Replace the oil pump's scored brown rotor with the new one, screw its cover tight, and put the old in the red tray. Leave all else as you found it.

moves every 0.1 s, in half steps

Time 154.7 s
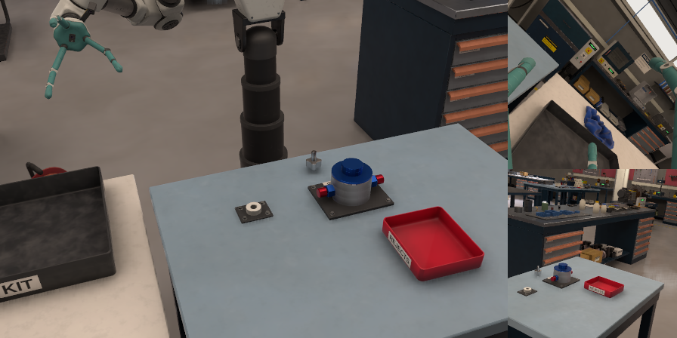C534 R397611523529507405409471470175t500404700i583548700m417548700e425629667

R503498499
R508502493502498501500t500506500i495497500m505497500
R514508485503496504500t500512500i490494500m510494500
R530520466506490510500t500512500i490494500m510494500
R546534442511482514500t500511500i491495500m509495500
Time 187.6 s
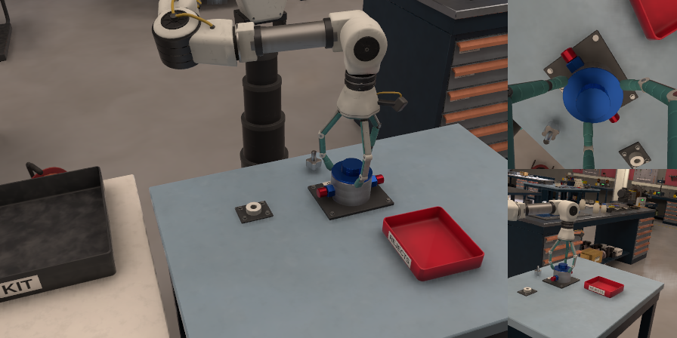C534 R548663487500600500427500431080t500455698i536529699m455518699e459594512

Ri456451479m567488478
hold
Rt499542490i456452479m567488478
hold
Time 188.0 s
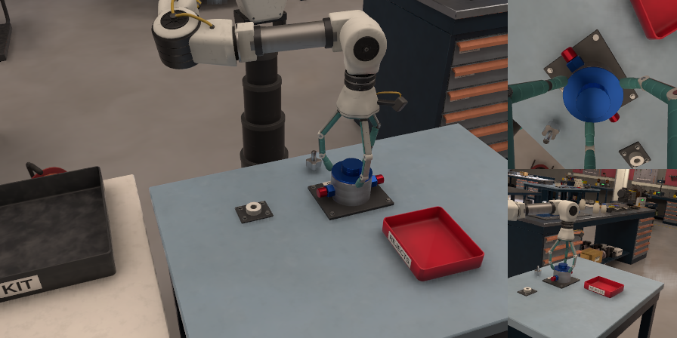C534 R547663487500600500427500431080t500455698i538527699m457520699e459594512

R499498502500484500500t499542490i455452479m567489478
R499498502500478500500
R499498502500472500500
R500498500500468500500t499541489i454452478m566488477
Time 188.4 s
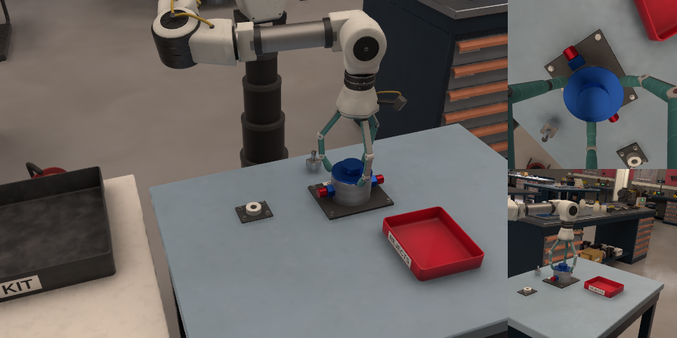C534 R547663487500600500430500429080t500455698i540526699m459522699e459594512

R500498500500464500500
R501498498500460500500t499541490i450456479m563484478
R504498495498458499500t499541490i444463479m556479480e497488496
R505496494498456499500t499540490i433479479m544466482
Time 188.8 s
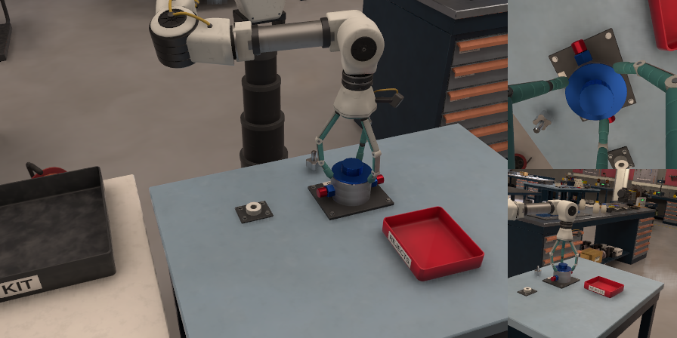C534 R546663488500600500445500416081t500456698i552508698m474536698e458594512

R508496493498454499500t500538491i435486482m539462484
R507496495500452500500t500537492i436487483m540463484
R506496496500452500500t500539490i434482479m546464481
R503498499500452500500t500540490m552465479
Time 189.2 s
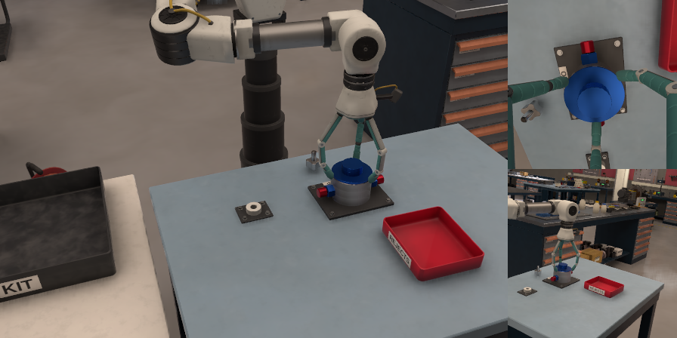C534 R547663488500600500467500406080t500456698i544518699m462528699e458592511

R501498498500456500500
R498498499500460500500
R498498499500472500500i442475479m558470479
Ri441476479
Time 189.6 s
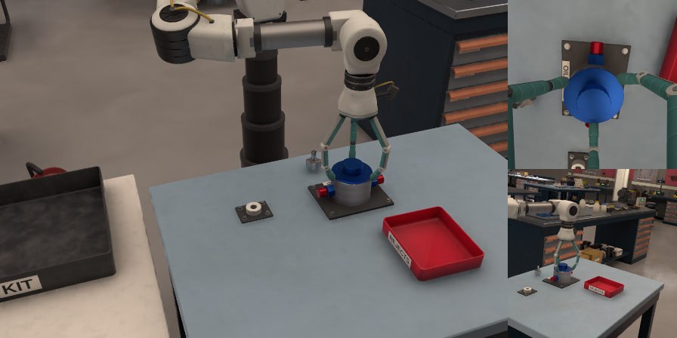C534 R547663488500600500488500401080t500456698i542521699m459526699e458591511

R498498499500492500500
Ri440477479m556468479
hold
Rt500539491i439478479
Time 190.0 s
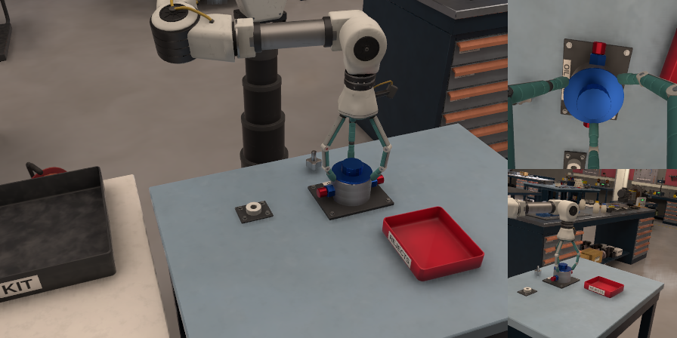C534 R547663488500600500491500400080t500456698i542521699m459526699e458591511

R498498499500496500500
R498498499500484500500e497488496
R498498499500466500500t500538491i439479479m556467479
R498498499500440500500
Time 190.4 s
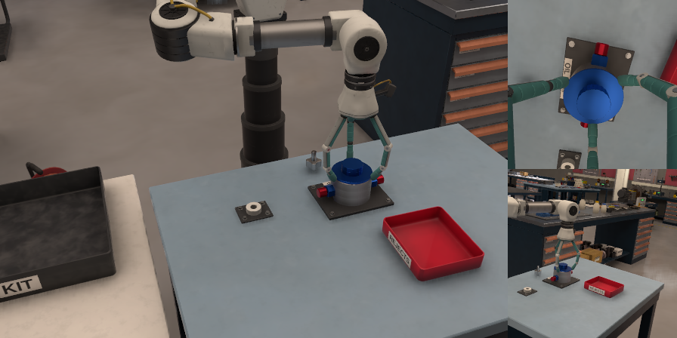C534 R548663488500600500501500400080t500457698i540523699m457525699e458590510

R496498498500416500500
R496498498500392500500
R496498498500374500500m560472479
R497496496500364500500e498478495
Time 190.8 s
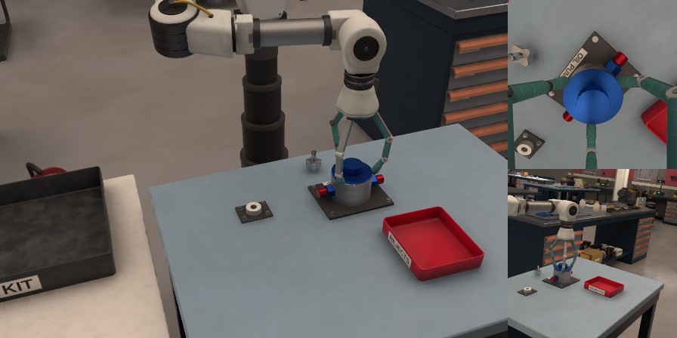C534 R548663488500600500547500412080t500456698i538524699m456523699e458588510

R497498496500358500500
R500496496500356500500
R502498496500354500500
R502496496500354500500e504478495
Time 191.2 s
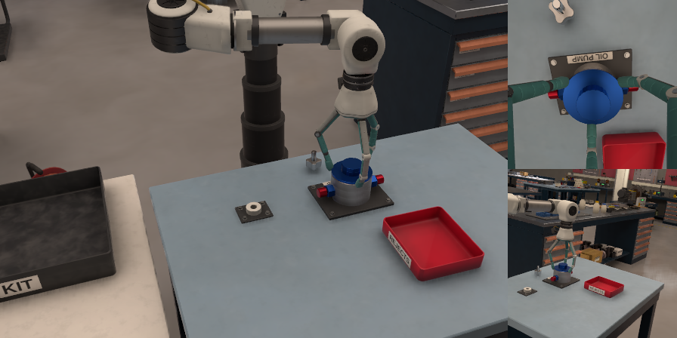C534 R547663488500600501595500469080t500457698i538524699m456524699e458585509

R504496497500354500500t500537492m561472479
R505496498500354500500
R507496499500354500500e506480496
R506496501498354499500
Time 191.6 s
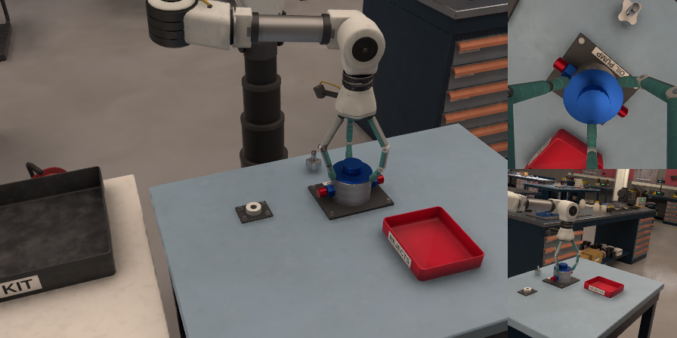C534 R546663487500600501585500553080t500457698i539524699m456524699e458582509

R508496502500354500500
R507496503500354500500t500535492m561472479
R509498504500354500500e504482497
R508496506500354500500e504482497
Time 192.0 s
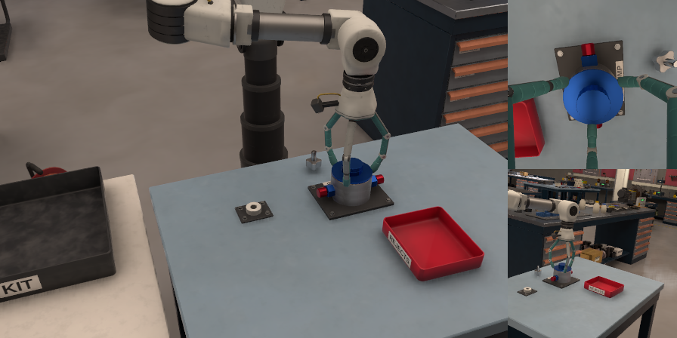C534 R546663486500600500523500597080t500457698i538524699m456525699e458579508

R507496508500354500500e504482497
R507498508500354500500e501486498
R506496510500356500500e501486498
R504496511500364500500m562473479e501488498
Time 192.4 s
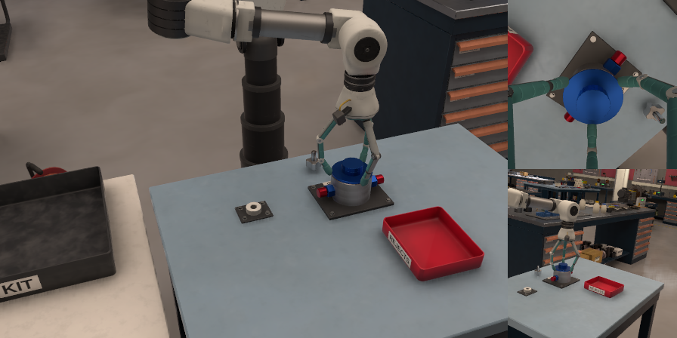C534 R547663486500600500457500590080t500456698i539524699m456524699e459576508

R504498511500374500500
R502498510500396500500
R501498512500418500500t499534493m561473479
R499498511500446500500
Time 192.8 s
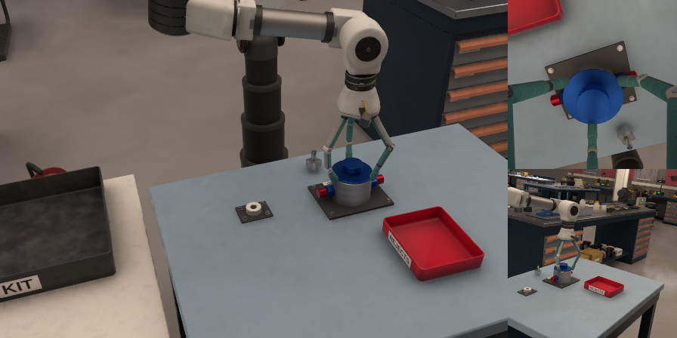C534 R548663486500600500412500547080t500456698i539523699m457525699e459575508

hold
hold
Rt499534493i442479480
hold
hold
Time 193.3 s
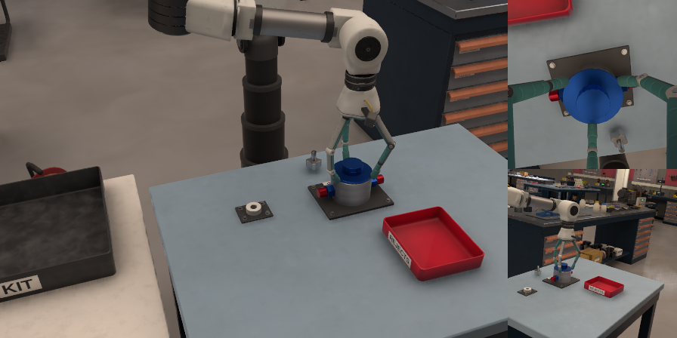C534 R548663486500600500408500539080t500456698i539523699m457525699e459575508

Rt500517498i469488494m533486494
Rt500501500i500500501m500500501
R498496508t500499500i501501500m499501500
R498496508500500500500t500499500i500502500m499501500
R501494507i500502500m499502500
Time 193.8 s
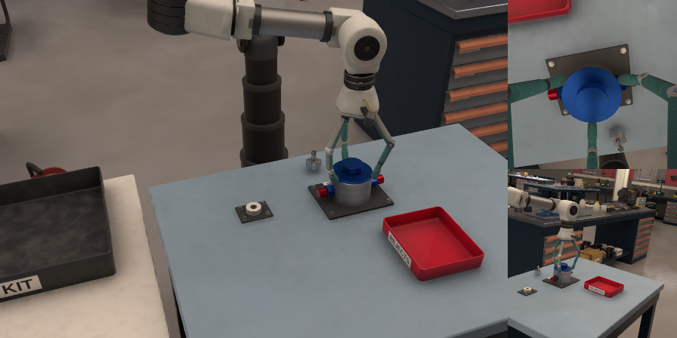C534 R547663487500600500408500539086t500451698i542524699m456526699e459575507

R502492505500502500500t500500499i501502500m498502500
R502488505500504500500t500496500i505504500m496502500
R503484504500506500500t500495501i504503500m498501500
R503482504500510500500i503501500m500499500
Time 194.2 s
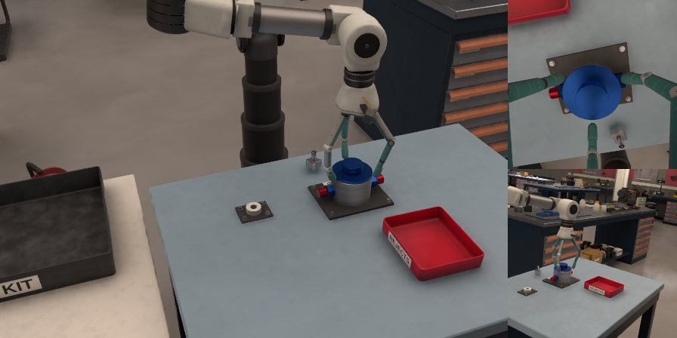C534 R547661487500600500409500541095t500446699i546527699m453527699e458575507

R501484503500512500500t500499501m501499500
R501488503500510500500
R501492503
hold
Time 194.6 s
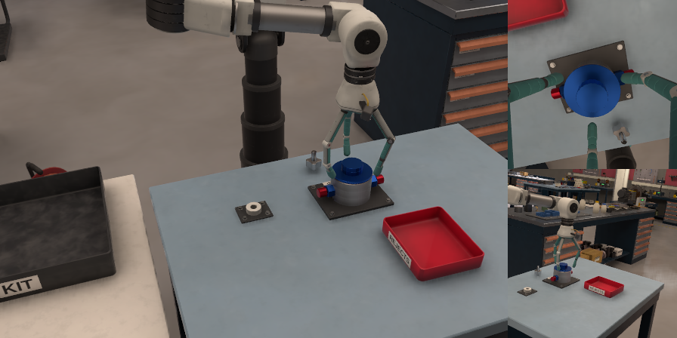C534 R547660487500600500411500546094t500446700i546527699m453527699e458574507

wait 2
R501498503500502500500t500506500i495497500m505497500
Rt500511500i490494500m510494500
R501498503500504500500t500512500i490494500m511494500
R501498503500506500500t500512500i490494500m510494500
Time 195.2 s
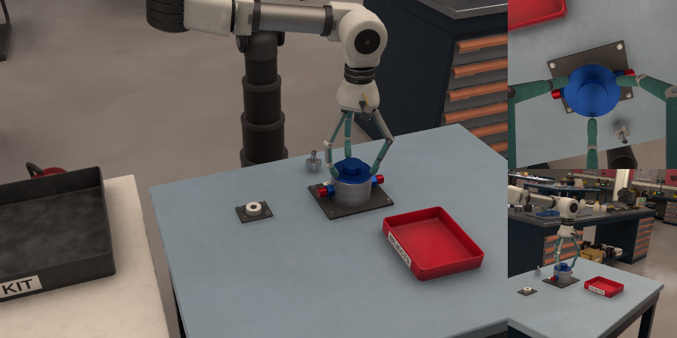C534 R547660487500600500411500546074t500457700i538522699m462522699e458574507

R501498503500518500500t500505499i494497499
R501498503500536500500t500519496i476486495m523487495
R501498503499562502500t500503500i498499500m503499500e497500501
R501498503499586502500t500511499i488493498m513493498
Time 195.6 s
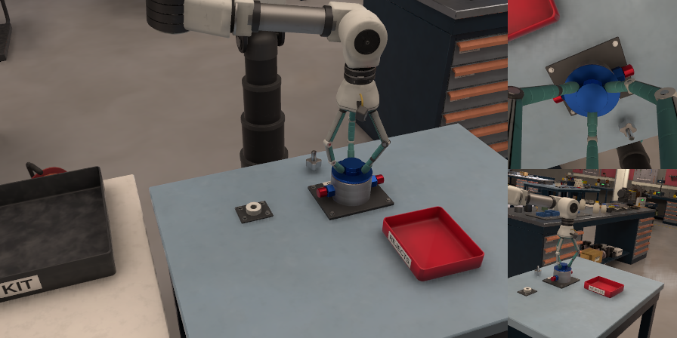C534 R547660487500600500420500560042t500471698i524513698m477514698e458574507

R503496504500610500500t500493502i507505502m492504502
R503498504500626500500t500494501
R501498503500636500500t500493501i507506501m491504501e502510501
R501498503500640500500t500499500i502502500m497501500
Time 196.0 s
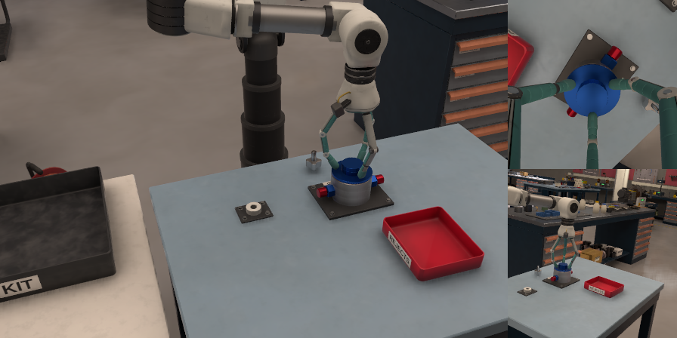C534 R547660487500600500471500596057t500465699i530517699m470518700e458576508

R501498503500642500500m500499500
R501498503500642500500i499499500m501499500
R499498502500644500500e497510501
R502496501500644500500
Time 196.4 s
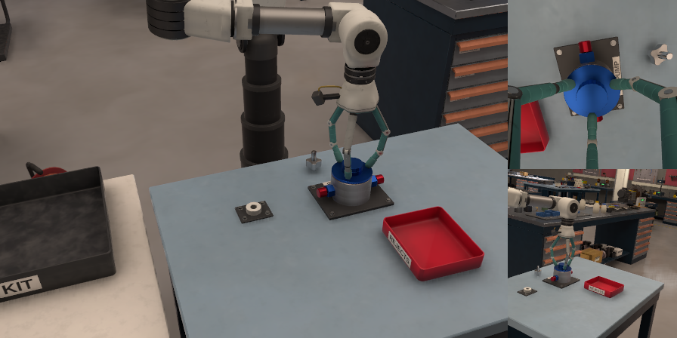C534 R547660487500600500537500593057t500465699i530518699m469517700e458578508

R501498503500644500500
R501498503500642500500
R501498503500642500500e499514502
R501498503500642500500
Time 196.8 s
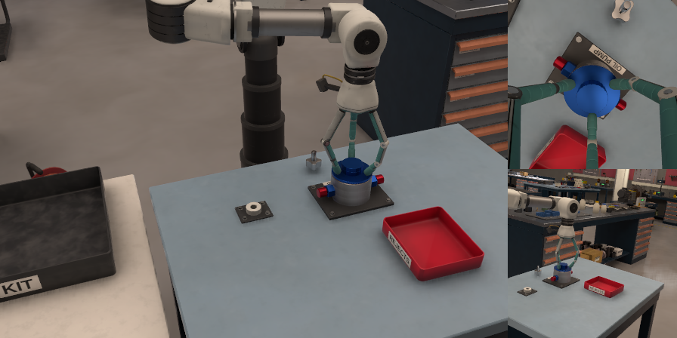C534 R547660487500600500595500531057t500465699i530517699m470517700e458580508

R501498503500642500500
R501498503500644500500
R501498503500644500500e498516504
R501498503500644500500
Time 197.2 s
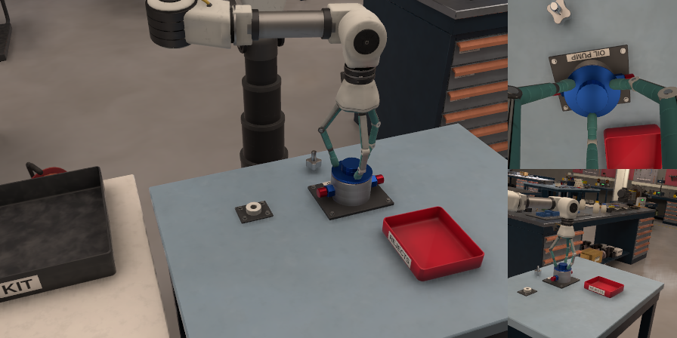C534 R547660487500600500593500464057t500465699i530517699m470517700e458582509

R501496503500642500500
R501498503500642500500e498514504
R501498503500642500500
R501498503500644500500
